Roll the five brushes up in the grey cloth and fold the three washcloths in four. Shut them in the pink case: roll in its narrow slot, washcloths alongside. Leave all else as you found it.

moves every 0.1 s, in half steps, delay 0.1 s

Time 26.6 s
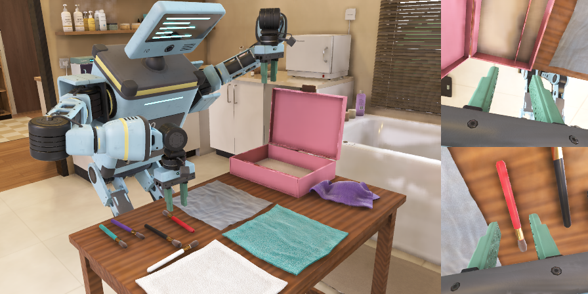C518 R464627498500600500423500436037e392562471 L541550589500600501428501431041e550526659

R501526503 L437552468
R499524502 L437558471499500502503
R500520500 L442558475e503500475
R501516498 L450554480
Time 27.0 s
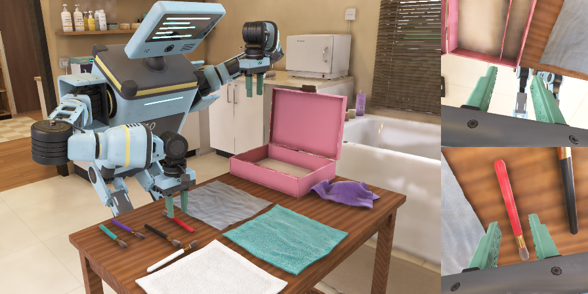C518 R464632498500600500423500436037e392565471 L527561582500600501428500431044e551526653

R500512500 L461544485
R500508500 L474534489
L486518493
hold
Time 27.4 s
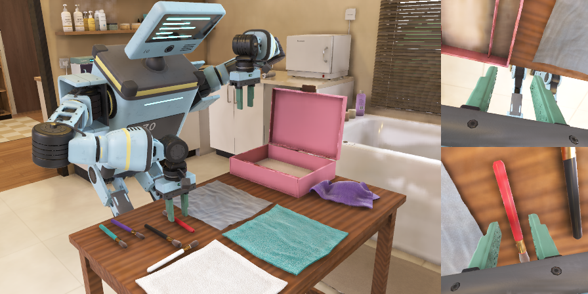C518 R464635498501600500423501436037e392567471 L520570578500600501428500431044e552526647

hold
hold
R500502500
R500506500
R500508500
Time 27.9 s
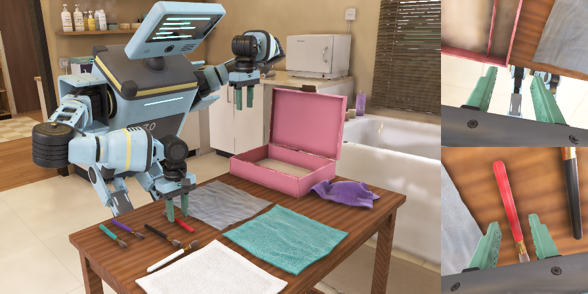C518 R464635498501600500423501436037e392567471 L519570578500600500428500431044e552526647

R500510500
R500512500
R500512500
R500512500
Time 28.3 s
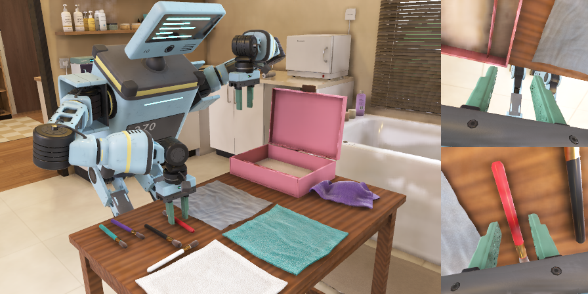C518 R464637498501600500423500436037e393568471 L519570578500600500428500431044e552526647

R500512500
R500512500
R500512500
R500510500
